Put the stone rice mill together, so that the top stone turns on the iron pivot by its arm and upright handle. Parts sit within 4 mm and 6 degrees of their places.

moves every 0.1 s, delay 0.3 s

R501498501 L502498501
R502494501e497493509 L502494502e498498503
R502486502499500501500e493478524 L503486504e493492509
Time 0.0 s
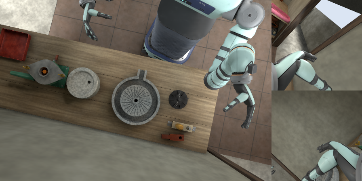C586 R469690324582493443442500418081t513490603i518589604m503590605e466758400 L583662237444496418421473555081t513510603i518411604m503411605e594730277

R502478504e492465532 L503477505499500501500e494484514
R502473504e493458530 L503472505e497479514
R502471502e493456525 L502472503e499476513
R501476499e496462519 L501477500e503480512
R501480498e498465516 L500481498e505483511
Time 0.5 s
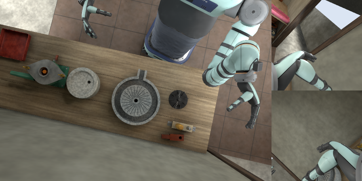C586 R469682325582493443443499418081t513490603i518589604m503590605e462744412 L584653239443495418422472556081t513510603i518411604m503411605e591723281

R501482498e498466515 L500482498e505484511
R500486499e500469515 L501487498501500499500e506488512
R500494499501500500500e500479512 L501495498e505496510
R501500499e499491506 L501500499
hold
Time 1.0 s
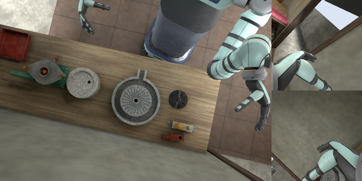C586 R469671324582493443443499418081t513490603i518589604m503590605e461725422 L584643238444496417421473555081t513510603i518411604m503411605e593712288

hold
hold
hold
B501493500
L502498502 B504480500
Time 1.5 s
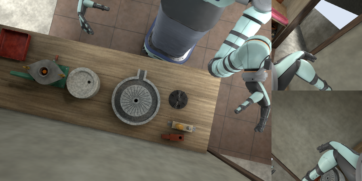C586 R468672323582493443443500418081t513490603i518589604m503590605e461722423 L583644237444496417421473555081t513510603i518411604m503411605e593713289

B508466500
B511454499
R492501503 B512447499
B512445499
B511448500
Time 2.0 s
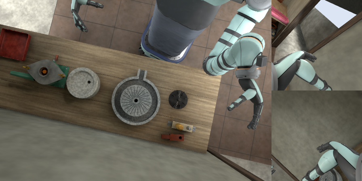C586 R457671327582494443442500418081t513490603i518589604m503590605e448723427 L571644241443496418421472555081t513510603i518411604m503411605e579713293

B510456500
B507468499
B504483499
hold
hold
